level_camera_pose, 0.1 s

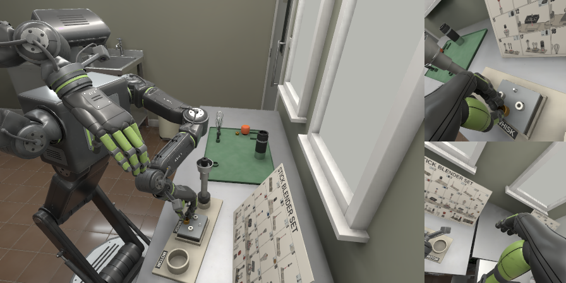R -172 279 405, 0 100 0, 92 0 -39, 96, tips 15 -12 123, 21 106 124, 4 106 125, -13 107 122, -28 104 102. L -66 645 595, 0 100 0, -75 0 -66, 4, tips 15 -37 124, 24 -56 125, 7 -56 125, -10 -40 66, -21 -39 59. Base. Camera 721, 2 51 86, 100 -3 0
R457570351500600500592500461096t500500500i500500500m500500500r500500500l500500500 L483661399500600500425500434004t500500500i500500500m500500500r500500500l500500500 B500500500

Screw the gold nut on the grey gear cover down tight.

L483663399500600500414500450004t499500500
